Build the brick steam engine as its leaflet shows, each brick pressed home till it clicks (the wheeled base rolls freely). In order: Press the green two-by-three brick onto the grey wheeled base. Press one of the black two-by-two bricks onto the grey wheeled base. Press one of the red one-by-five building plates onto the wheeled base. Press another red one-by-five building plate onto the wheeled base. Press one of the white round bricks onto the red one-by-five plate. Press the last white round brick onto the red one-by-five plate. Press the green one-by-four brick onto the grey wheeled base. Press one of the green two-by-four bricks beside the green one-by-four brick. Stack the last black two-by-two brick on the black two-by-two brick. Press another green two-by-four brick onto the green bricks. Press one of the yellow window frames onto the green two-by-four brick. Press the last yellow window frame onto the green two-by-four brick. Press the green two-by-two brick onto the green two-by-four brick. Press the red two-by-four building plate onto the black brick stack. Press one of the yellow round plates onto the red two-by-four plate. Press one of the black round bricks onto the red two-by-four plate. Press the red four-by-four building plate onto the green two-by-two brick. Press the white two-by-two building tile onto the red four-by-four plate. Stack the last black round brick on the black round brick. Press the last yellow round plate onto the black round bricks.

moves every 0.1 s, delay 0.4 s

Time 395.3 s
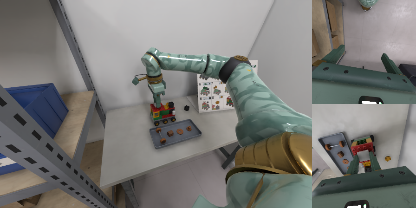C536 R501580358508600503468500595031e567530339 L399572165500600500521500402110e448511112 E458536

R502504499
R501505500
R501507500
R501508500
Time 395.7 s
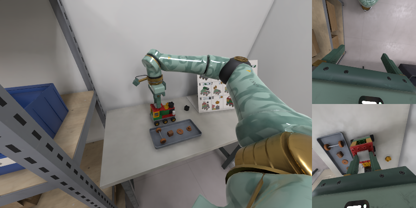C536 R501581358508600503468499595031e567531339 L399572165500600500521500402110e448511112 E458536

hold
R501509500
hold
hold
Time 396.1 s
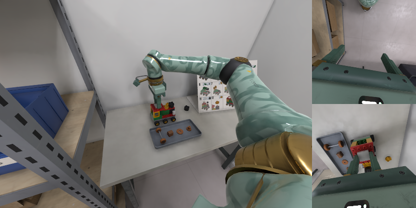C536 R501581359507600504468499595031e568531339 L399572165500600500521500402110e448511112 E458536

hold
R502504500
R502500500499500499510
hold
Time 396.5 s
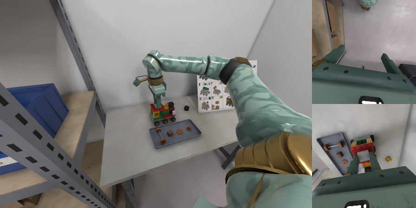C536 R501581359507600503468499595031e567531339 L399572165500600500521500402110e448511113 E458536

R500500499500500499500
hold
R500499500
R502497500499500501500
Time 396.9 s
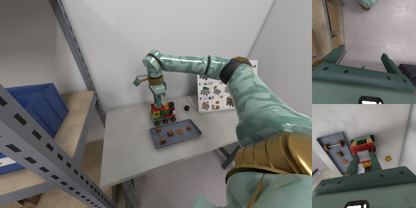C536 R502581358508600503468500595041e568531339 L399572165500600500521500402110e448511112 E458536

R502494500499500502500
R501494500500500502500
R500497500500500503471
R499499500499500504500
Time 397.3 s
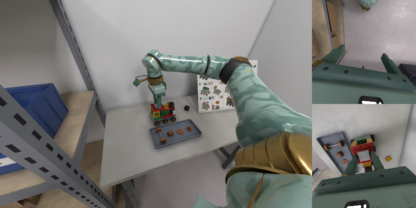C536 R502581358508600503468500595041e567531339 L399572165500600500521500402110e448511112 E458536

R499500499498500505500
R500502499498500504500
R500504499
R500505500
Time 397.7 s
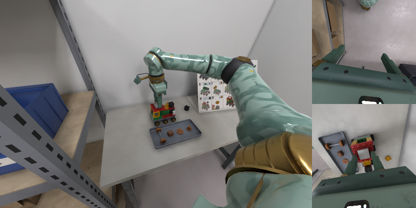C536 R502579358505600502468499595032e569531338 L399572165500600500521500402110e448511112 E458536

R500505500
R501508500
R501509500
R501507500
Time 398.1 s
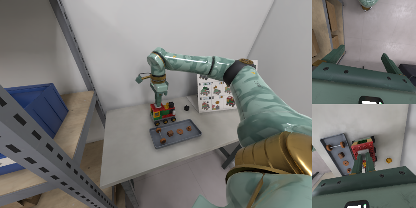C536 R502580358500600500468500595012e571532338 L399572165500600500521500402110e448511112 E458536

hold
hold
hold
R502502501
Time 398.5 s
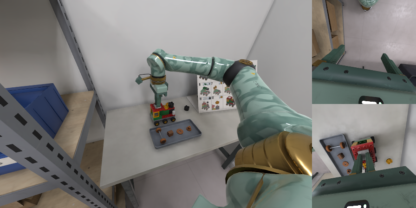C536 R501581358499600500468499595012e571533338 L399572165500600500521500402110e448511112 E458536

R502498501
R501494500
R502490501500500500534
R510488504501499499500
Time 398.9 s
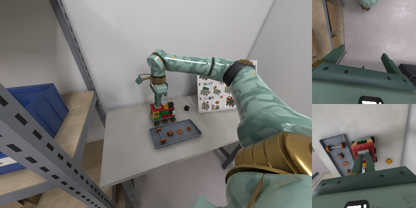C536 R501581358499600500468499595012e571533338 L399572165500600500521500402110e448511112 E458536

R520489509
R532496515501497498500
R542504521501495497500
R547510523501494496500
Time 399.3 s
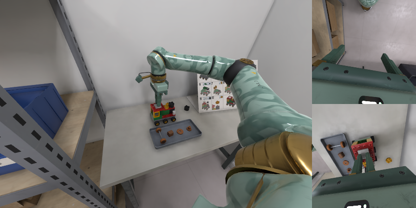C536 R502579358500600500468500595020e571532338 L400572165500600500521500402110e448511112 E458536

R549512524501494495500
R549514524502494495500
R548516523503494495500
R547521522503495495500
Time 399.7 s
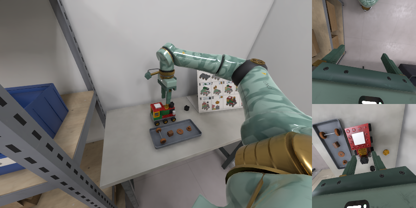C536 R515577364502600502464499593046e579532335 L399572165500600500521500402110e448511112 E458536

R542525520502495496500
R532526515501496497500
R521525510501497498500
R510519505502498498500
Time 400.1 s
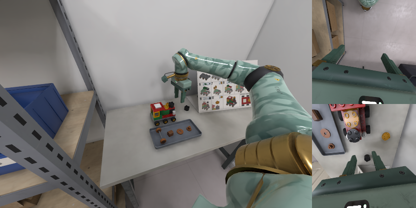C536 R535583375508600504456500590046e589536330 L399572165500600500521500402110e448511112 E458536

R504513502
R501507500
hold
hold
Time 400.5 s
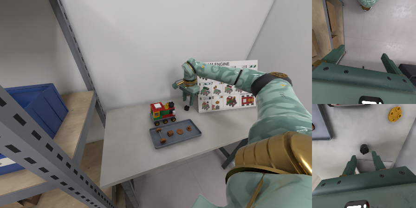C536 R549593381512599506451500587046e594540327 L399572165500600500521500402110e448511112 E458536

hold
hold
hold
R500502500499500501500
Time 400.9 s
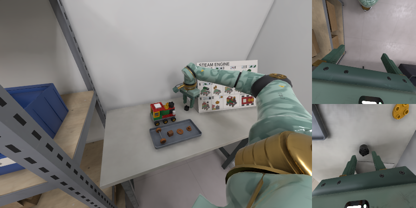C536 R550598382514599508450500587046e594541327 L399572165500600500521500402110e448511112 E458536

R499504500499500502500
R499505500499500502500
R499505500499500503500
R499506500499500502500
R500506499499500502500
R500505500
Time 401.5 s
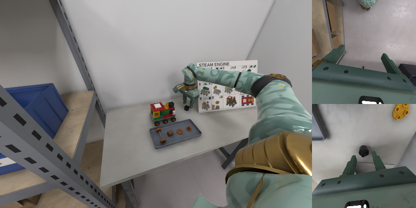C536 R550599382512599507450500587046e594541327 L399572165500600500521500402110e448511112 E458536

R500505500499500501500
R499505499499500501500
R500505499499500501500
R500505500
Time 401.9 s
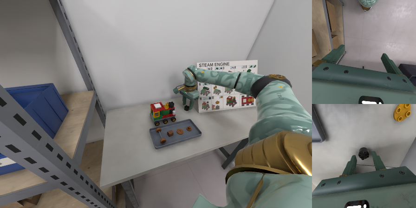C536 R550602382509599506450499587046e595541327 L399572165500600500521500402110e448511112 E458536

R500504500
hold
hold
R500500500500500500460
